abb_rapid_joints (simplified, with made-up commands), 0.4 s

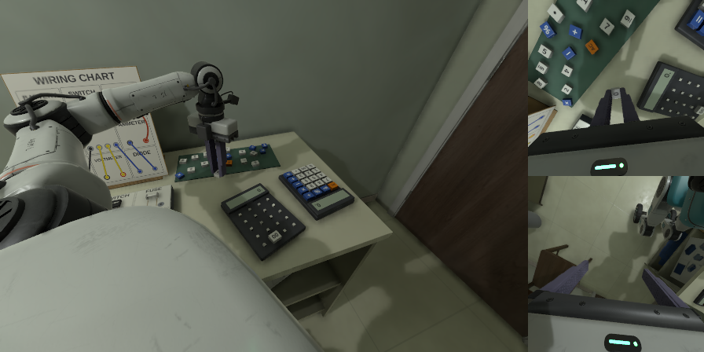R joints 12 128 16 99 -46 108 -162, 300 -410 325, 0 0 -100, 0 100 0, 128. L joints 109 94 -100 105 -87 102 34, 329 507 67, -7 -2 -100, 38 -93 -1, 20. Torso joints 258. Base. Head 49 40. Camera 126 64 436, 51 57 -64, 75 -66 0
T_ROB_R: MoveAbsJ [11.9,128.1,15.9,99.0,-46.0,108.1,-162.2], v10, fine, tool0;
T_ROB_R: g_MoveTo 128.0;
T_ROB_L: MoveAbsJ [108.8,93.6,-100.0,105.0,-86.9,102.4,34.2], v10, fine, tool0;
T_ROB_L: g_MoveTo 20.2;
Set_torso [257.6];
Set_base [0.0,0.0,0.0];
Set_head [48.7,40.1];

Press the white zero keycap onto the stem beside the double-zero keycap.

T_ROB_R: MoveAbsJ [12.0,128.0,15.9,99.0,-46.0,108.1,-162.2], v10, fine, tool0;
T_ROB_L: MoveAbsJ [107.0,90.2,-97.1,120.3,-82.1,101.9,43.8], v300, fine, tool0;
T_ROB_L: g_MoveTo 0.2;
Set_base [-0.1,0.0,0.0];
